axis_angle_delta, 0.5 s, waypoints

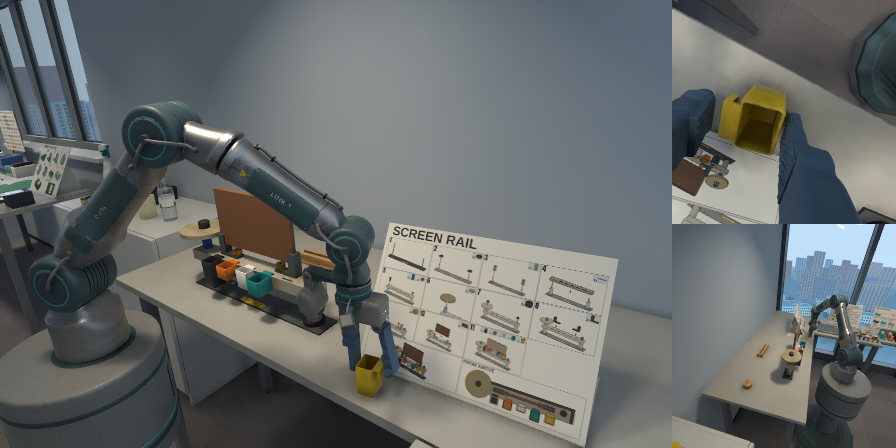R 423 -469 57, 0 0 -100, -42 91 0, 59. Base. Camera 5 -1027 588, 54 77 -34, 80 -59 -7

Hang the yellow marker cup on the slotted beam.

position: 0.2 -0.2 -0.9; rotation: -0.71 -0.71 -0.02 0.1; gripper: 4.3
